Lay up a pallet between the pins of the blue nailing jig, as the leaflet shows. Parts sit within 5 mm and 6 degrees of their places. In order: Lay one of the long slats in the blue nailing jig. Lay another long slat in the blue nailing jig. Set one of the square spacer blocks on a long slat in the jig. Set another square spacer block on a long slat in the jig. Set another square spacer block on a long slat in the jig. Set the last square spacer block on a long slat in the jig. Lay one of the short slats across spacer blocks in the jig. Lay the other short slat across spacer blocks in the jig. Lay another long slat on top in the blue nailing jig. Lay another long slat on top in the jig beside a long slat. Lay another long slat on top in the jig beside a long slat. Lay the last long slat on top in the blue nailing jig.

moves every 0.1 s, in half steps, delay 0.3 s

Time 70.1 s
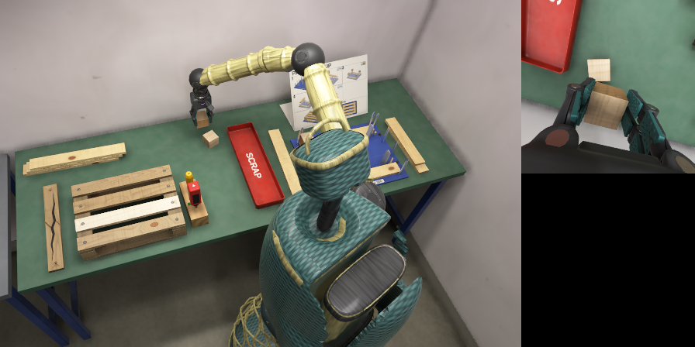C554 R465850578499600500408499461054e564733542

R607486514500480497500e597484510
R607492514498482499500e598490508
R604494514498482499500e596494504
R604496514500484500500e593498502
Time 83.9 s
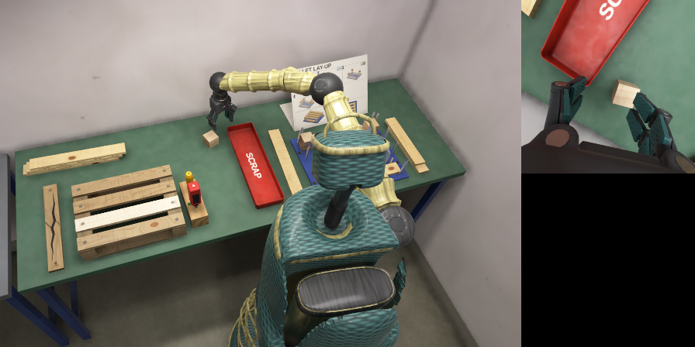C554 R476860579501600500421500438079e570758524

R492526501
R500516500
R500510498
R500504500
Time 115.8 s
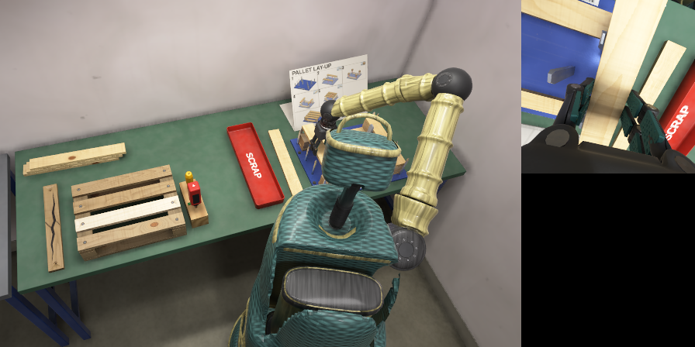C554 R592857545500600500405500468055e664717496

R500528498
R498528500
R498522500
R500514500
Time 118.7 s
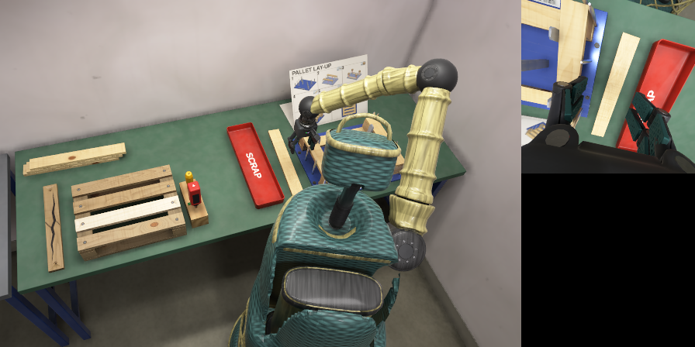C554 R565842535500600500403500474076e646706493

R496504499
R500506500
hold
hold
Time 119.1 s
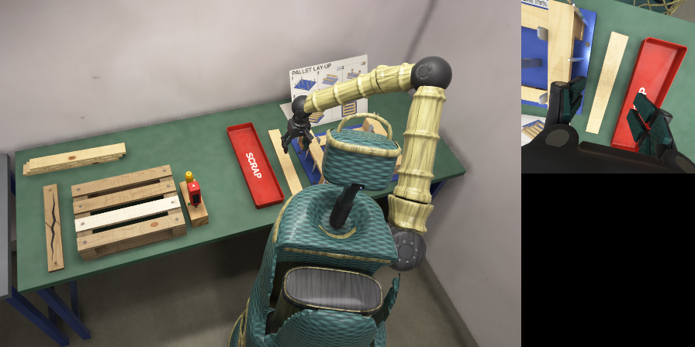C554 R561840533501600500403501475079e643705493

hold
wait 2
R502502500
hold
hold
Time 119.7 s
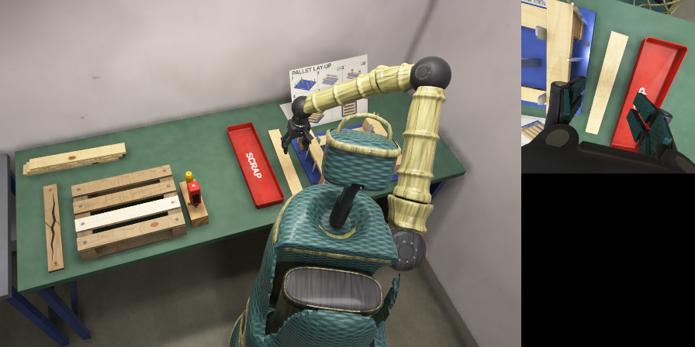C554 R561841533500600500403500475079e643705493

hold
R499506506
R496514515
R494530527
R492546540e489544534
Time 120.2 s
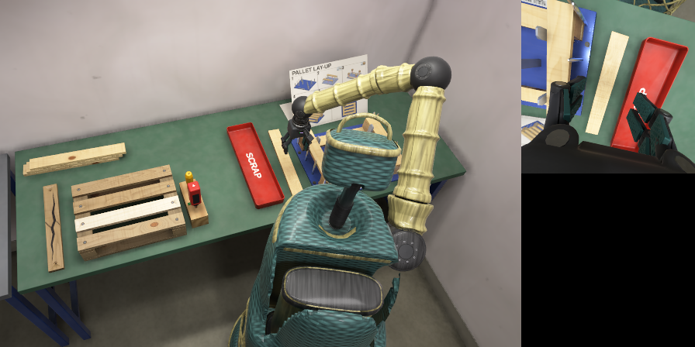C554 R561841533500600500403500475079e643706494

R489568548500498502500e484560543
R492584552e473566547
R492596542e466568546
R492600529e466568542
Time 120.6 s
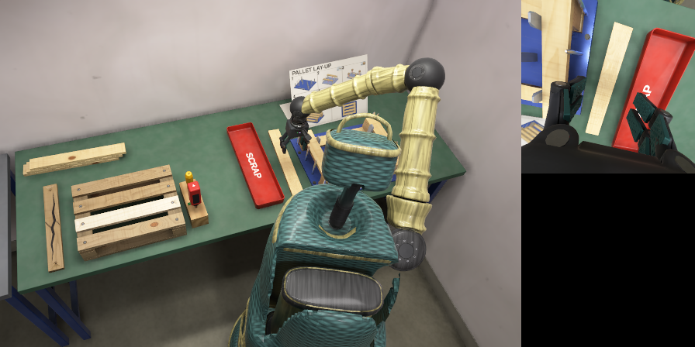C554 R560849540500600500403500475079e640715501

R496598515e467562535
R499586504e470552527
R500566500e474538518
R500548498e482528513
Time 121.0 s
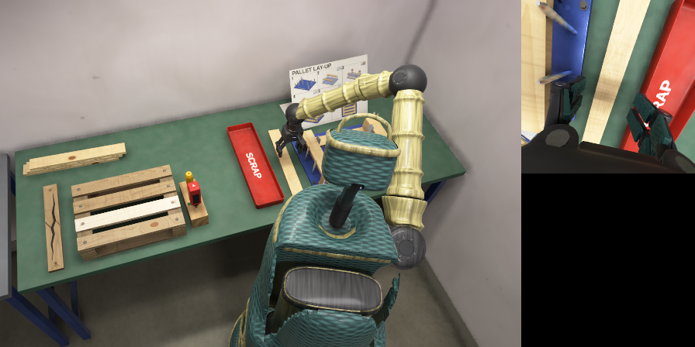C554 R558870548500600499403500474079e633730510

R500532500
R500522500
hold
hold
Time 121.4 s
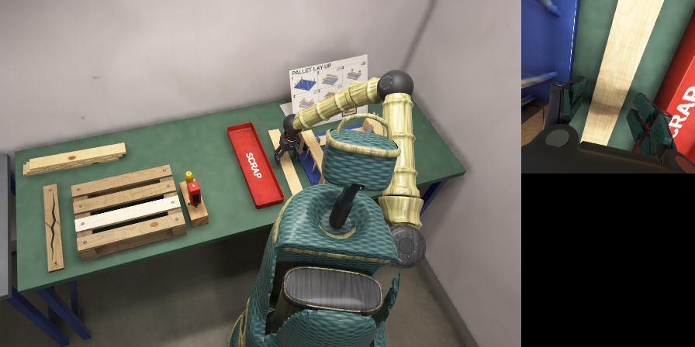C554 R558884549500600500403499474079e629737513

hold
R500500500500500500463
hold
hold
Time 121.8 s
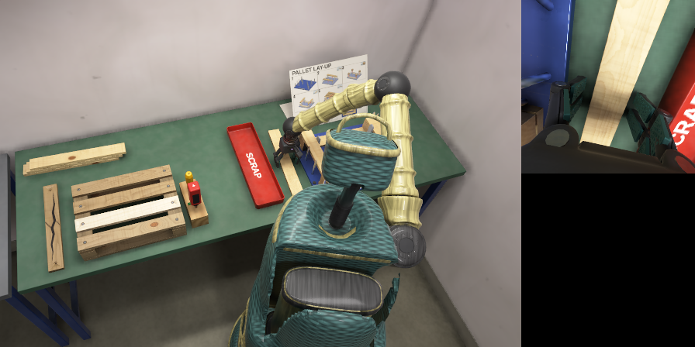C554 R558886549500600500403500474079e628738513

hold
hold
hold
hold
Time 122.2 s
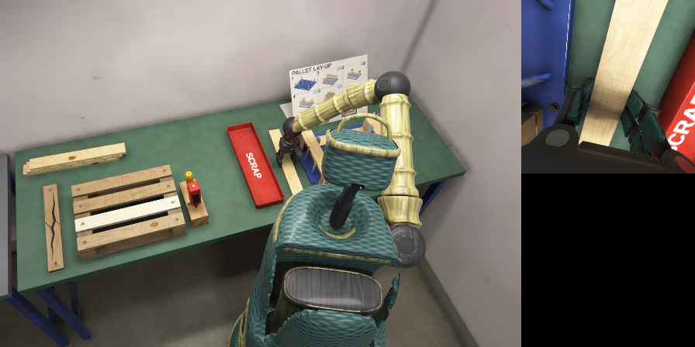C554 R558886549500600500403500474055e628738513

hold
R500492498
R500478498
R500456500
R500436502500504500500e520464483
R500416500500512498500e523450476
R502404500500522498500
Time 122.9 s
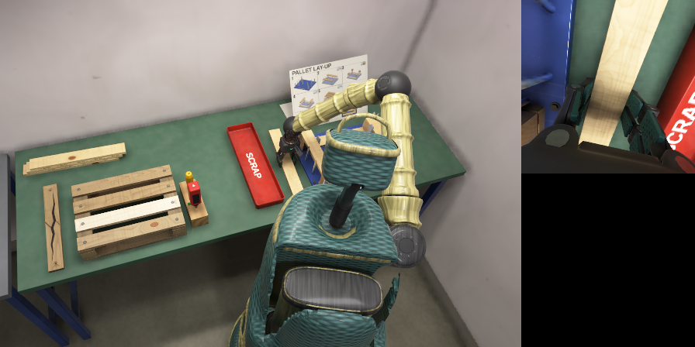C554 R558883549499600500403499474055e629734512

R505406503500528500500
R509414507498534500500
R518424511498536500500e524456470
R527432518500536500500e528460471
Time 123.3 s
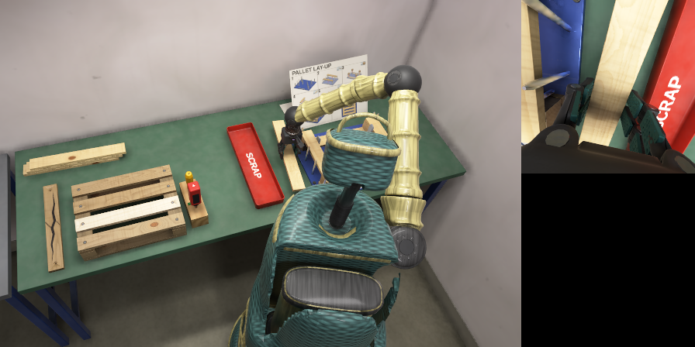C554 R558865549500600501401500486055e633721505

R538440523500536500500
R547448527500536500500
R555460532500536500500
R560472535500536498500
